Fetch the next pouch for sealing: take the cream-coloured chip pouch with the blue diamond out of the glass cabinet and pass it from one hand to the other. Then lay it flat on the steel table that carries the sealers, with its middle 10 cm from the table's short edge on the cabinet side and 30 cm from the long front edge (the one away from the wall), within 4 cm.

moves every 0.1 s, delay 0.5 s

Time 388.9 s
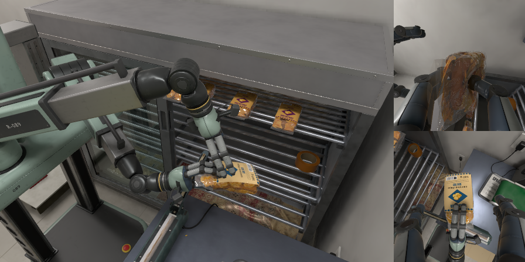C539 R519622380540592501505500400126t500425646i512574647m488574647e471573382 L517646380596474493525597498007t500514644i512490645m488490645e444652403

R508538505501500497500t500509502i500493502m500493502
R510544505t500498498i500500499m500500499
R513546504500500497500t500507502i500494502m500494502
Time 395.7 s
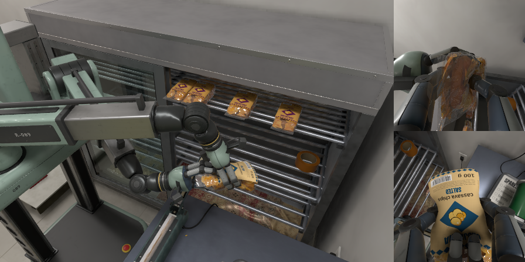C539 R528649382544590502505500400045t500465646i512527647m488528647e476598384 L517646380596474493526597498011t500516646i512488647m488488647e443652403

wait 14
Lt500500499i500500499m500500499
Lt500506500i500493500m500493500
Lt500513500i500485500m500485500
Lt500514500i500483500m500483500
Lt500513500m500486500
Lt500510500m500493500
Lt500507500
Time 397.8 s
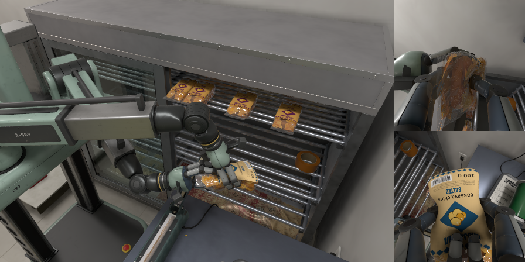C539 R528649382544590502505500400045t500465646i512527647m488528647e476598384 L517646380596474493526597498012t500517645i512487647m488488647e443652403

Lt500502500
L496500501t500499500
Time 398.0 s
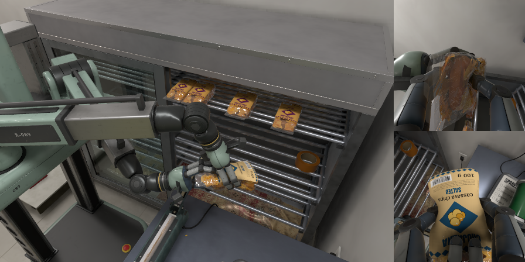C539 R528649382544590502505500400045t500465646i512527647m488528647e476598384 L517646380596474493526597498027t500524645i512479647m488479647e443652403

L487501503
L475502505
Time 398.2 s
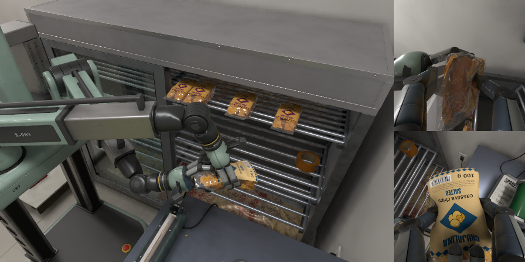C539 R528649383544590502505500400045t500465646i512527647m488528647e476598384 L517646380596474493526597498045t500532645i512470647m488470647e444652403

L463503509t500498500
L461503518500498500500
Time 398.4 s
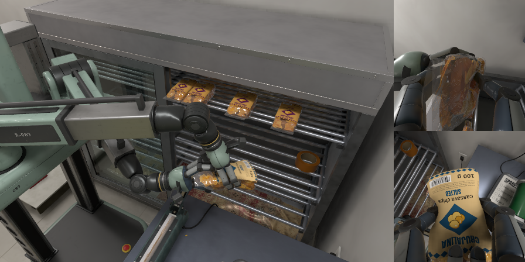C539 R528649383544590502505500400045t500465646i512527647m488528647e476598384 L517646380596474493526597498048t500535645i512469647m488470647e444652403

L470503533500494500500
R501503499500501500500 L487501546500491500500
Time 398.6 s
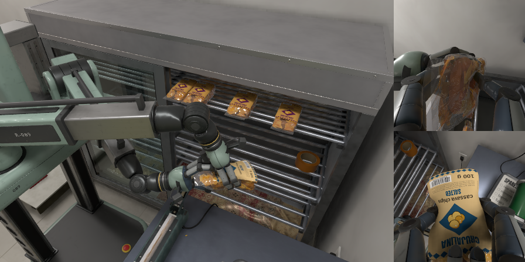C539 R528649383544590502505500400045t500465646i512527647m488528647e476598384 L516646380596474493526597498047t500534645i512469647m488470647e443652403

R503512497500504500500 L506499555500488500500
R506527494500508500500 L520498560500487500500
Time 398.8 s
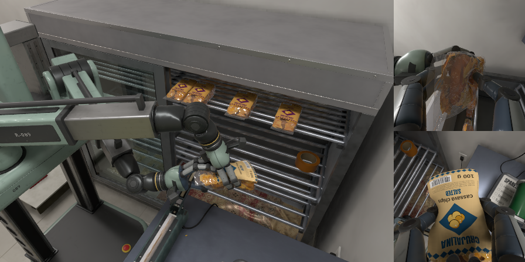C539 R528649383544590502505500400045t500465646i512527647m488528647e476598384 L513646381596474493526597498047t500533645i512469647m488470647e441652404

R509542491500513500500 L526497561499486500500
R512555488500517499500 L529497562499486500500
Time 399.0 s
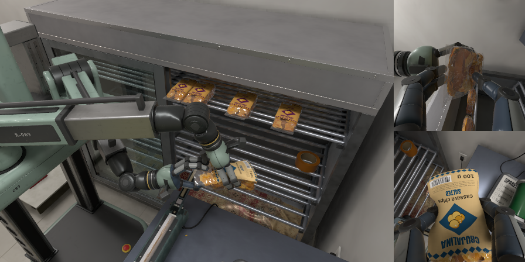C539 R528649383544590502505500400045t500465646i512527647m488528647e476598384 L506647384596474493525597498046t500532645i512469647m488470647e436652406

R514563487500519499500 L529497562500486500500
R515567486500520499500 L529497561500486500500
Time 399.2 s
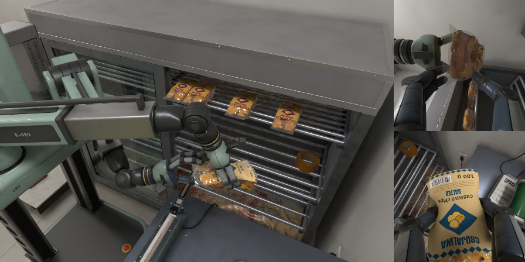C539 R528650382544590502503500400045t500465646i512527647m488528647e477598384 L505647394597474499526597500045t500532645i512469647m488470647e432652412

R515569486500520499500 L527497558500486500500
R513569487499519499500 L524497552500487500500
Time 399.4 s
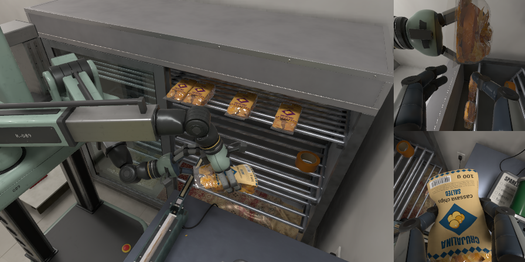C539 R529654381544590500500500400045t500465646i512527647m488528647e477600384 L508647401597474505526597501045t500532645i512469647m488470647e434652414

R511569489499516499500 L519497541500490500500
R509568491499513499500 L513498529500493500500
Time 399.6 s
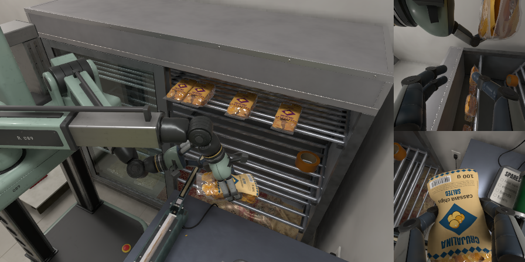C539 R531663379544590496491500400045t500465646i512527647m488528647e479607384 L513647410596475512525597503045t500532645i512469647m488470647e437651419

R506567494 L507498516
R503563496500505499500 L503499508
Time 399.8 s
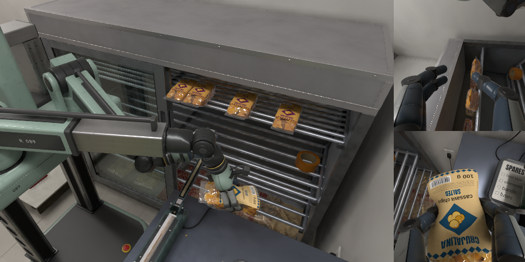C539 R533673377544590491480500402045t500465646i512527647m488527647e481616385 L517646420595474519525597505045t500532645i512469647m488470647e441651423

R501554498
R499544499
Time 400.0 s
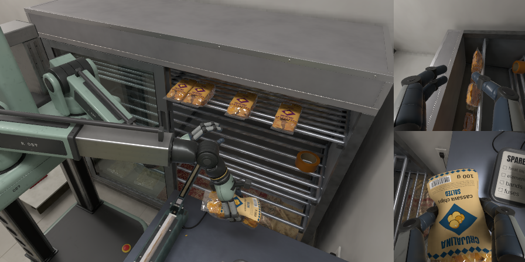C539 R536687374543589486468500405045t500465646i512527647m488527647e485630385 L522646430593474526525597507045t500532645i512469647m488470647e447651428

R499533500
R499522500
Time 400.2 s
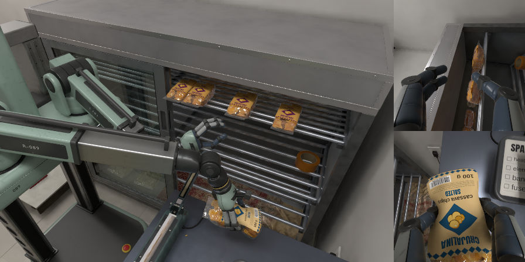C539 R537698373542589483462500407045t500465646i512527647m488527647e487639386 L524646433592474529524597508045t500532645i512469647m488470647e449651429

R500512500
R500505500
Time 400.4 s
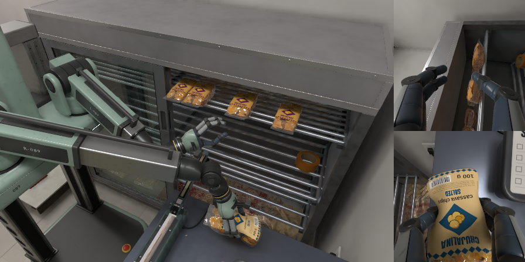C539 R537705373542589482461500408045t500465646i512527647m488527647e487643386 L524646434592475529524597508045t500532645i512469647m488470647e449651429

hold
hold
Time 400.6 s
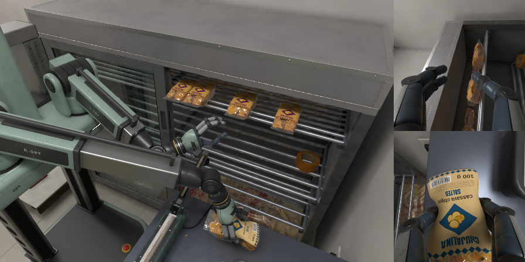C539 R538712373542589482461500408045t500465646i512527647m488527647e488650386 L524646434592475529524597508045t500532645i512469647m488470647e449651429

hold
hold
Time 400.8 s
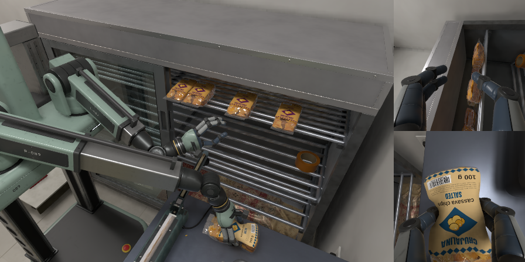C539 R537716373542589482461500408045t500465646i512527646m488527647e488654386 L524646434592475529524597508045t500532645i512469647m488470647e449651429

hold
hold
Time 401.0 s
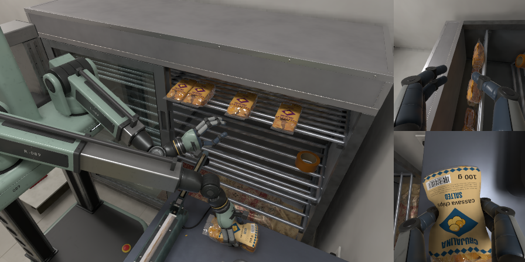C539 R537716373543589482461500408045t500465646i512527646m488527647e488655386 L524646434592475529524597508045t500532645i512469647m488470647e449651429

L500498499
hold
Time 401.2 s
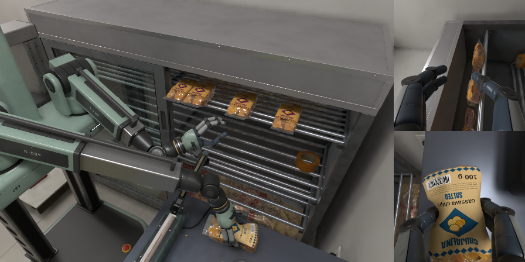C539 R537717373543589482461500408045t500465646i512526646m488527647e488655386 L524646434592475529524597508045t500532645i512469647m488470647e449651429

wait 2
Ri500498500
Rt500495501i500507502m500506501
Rt500480502i500525503m500524502
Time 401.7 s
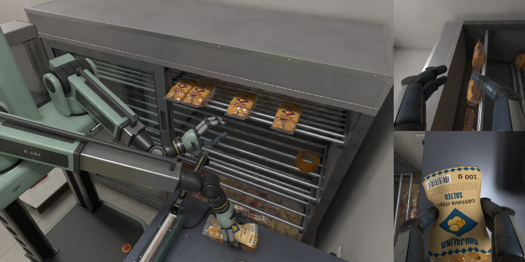C539 R537717373542589482461500408045t500465646i512526646m488527647e488655386 L524646434592475529524597508045t500532645i512469647m488470647e449651429

Rt500470500i500537500m500536499
Rt500474499i500534498m500533498
Rt500483498i500520497m500520497
Rt500492498i500508498
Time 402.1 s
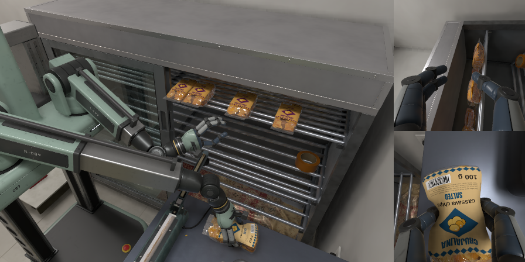C539 R537717373542589482461500408045t500465646i512526646m488527647e488655386 L524646434592475529524597508045t500532645i512469647m488470647e449650429

Rt500496499
hold
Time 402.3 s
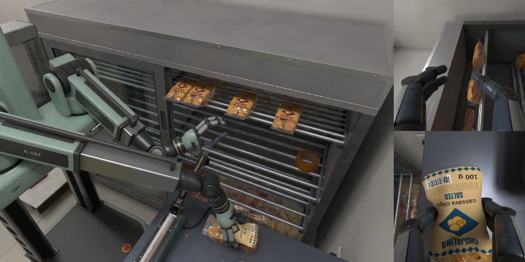C539 R537717373542589482461500408059t500459647i512535649m488535649e488655386 L524645434592475529524597508045t500532645i512469647m488470647e449650429

Rt500501500
R499498500t500501500
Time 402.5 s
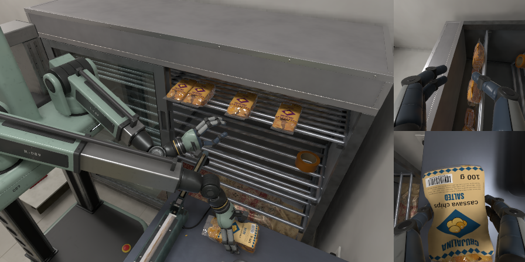C539 R537717373542589482461500408110t500436647i512563648m488563648e488655386 L524646434592475529524597508045t500532645i512469647m488470647e449650429

R496492501
R492484503
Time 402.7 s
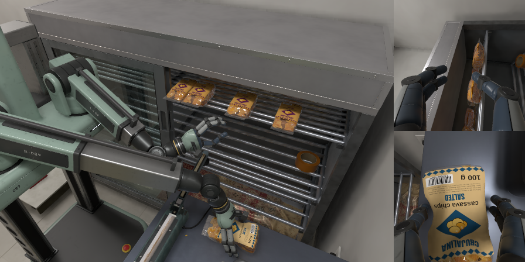C539 R537717373542589482461500408117t500432646i512567647m488566647e488655386 L524646434592475529524597508045t500532645i512469647m488470647e449650429

R487471505
R483460507
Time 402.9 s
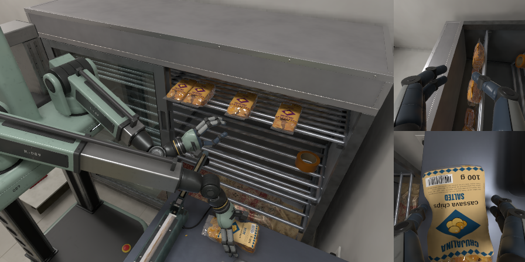C539 R537717373542589482461500408119t500431645i512567647m488567647e488655386 L524646434592475529524597508045t500532645i512469647m488470647e449650429

R482450508
R481444508
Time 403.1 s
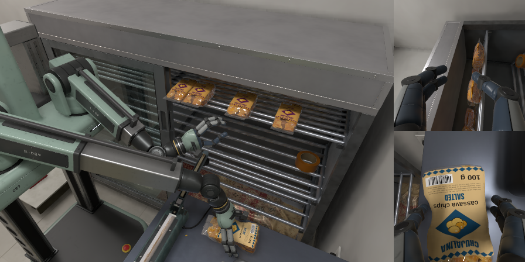C539 R537717373542589482461500408118t500432645i512567647m488567647e487655386 L524646434592475529524597508045t500532645i512469647m488470647e449650429

R484441507
R486443505
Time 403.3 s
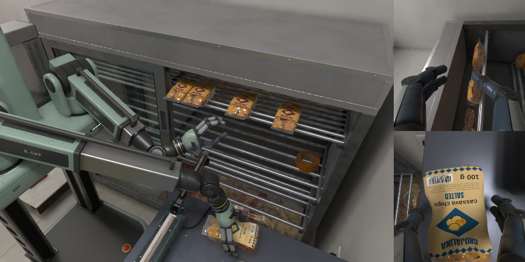C539 R537715373542589482461500408118t500432645i512567647m488567647e487654386 L524646434592475529524597508045t500532645i512469647m488470647e449650429

R489452504
R492463503
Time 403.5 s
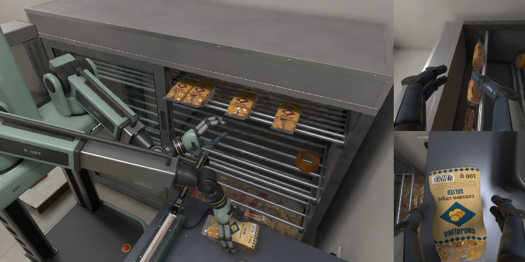C539 R534708374542589482461500408118t500432645i512567647m488567647e483646387 L524646434592475529524597508045t500532645i512469647m488470647e449650429

R495476502
hold
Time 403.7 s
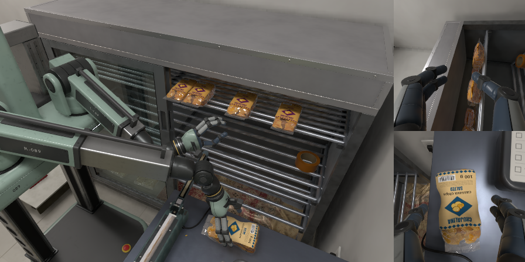C539 R531702375542589482461500408118t500432645i512567647m488567647e481642388 L524646434592474529524597508045t500532645i512469647m488470647e449650429

hold
hold
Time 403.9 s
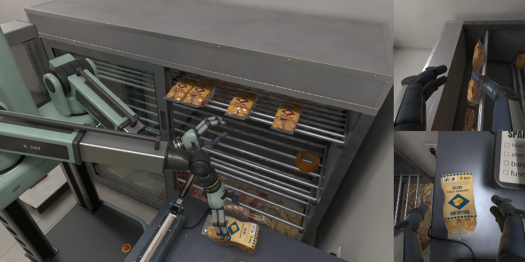C539 R529693376543589482461500408118t500432645i512567647m488567647e478635389 L524646434592474529524597508045t500532645i512469647m488470647e449650429

hold
hold
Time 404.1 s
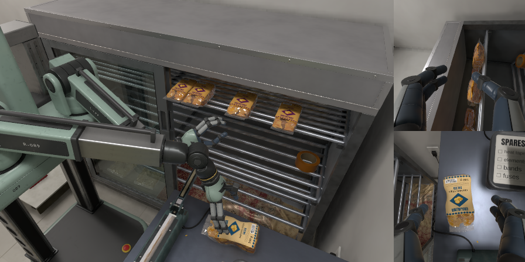C539 R527686377542589482461500408118t500432645i512567647m488567647e477629389 L524646434592474529524597508045t500532645i512469647m488470647e449650429

hold
hold
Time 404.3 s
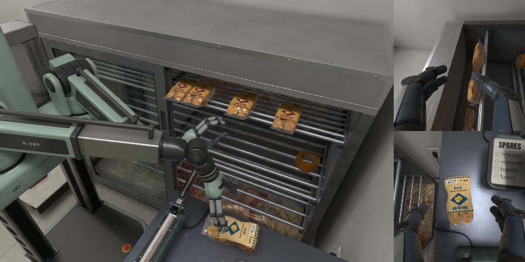C539 R527683377542589482461500408118t500432645i512567647m488567647e476627390 L524646434592474529524597508045t500532645i512469647m488470647e449650429

hold
hold
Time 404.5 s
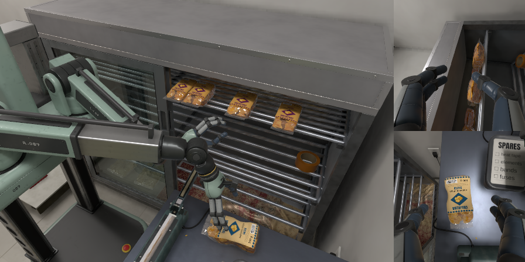C539 R527683377542589482461500408118t500432645i512567647m488567647e476626390 L524646434592475529524597508045t500532645i512469647m488470647e449650429

hold
hold
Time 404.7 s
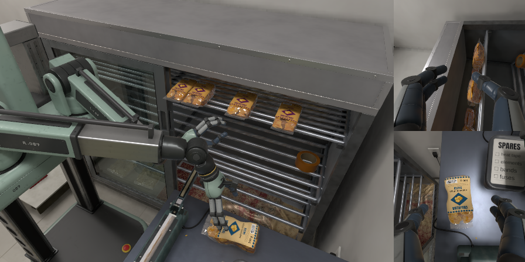C539 R527683377542589482461500408118t500432645i512567647m488567647e476626390 L524646434592475529524597508045t500532645i512469647m488470647e449650429

hold
hold
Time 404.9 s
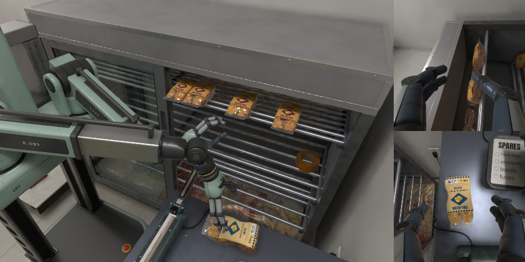C539 R527683377542589482461500408118t500432645i512567647m488567647e476626390 L524646434592475529524597508045t500532645i512469647m488470647e449650429

hold
hold
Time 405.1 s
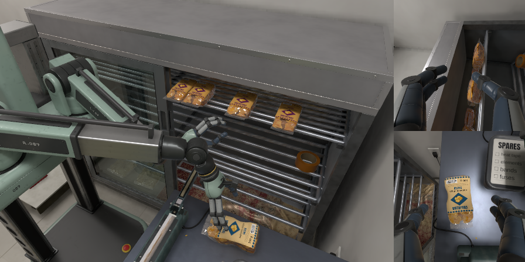C539 R527683377542589482461500408118t500432645i512567647m488567647e476626390 L524646434592475529524597508045t500532645i512469647m488470647e449650429

done
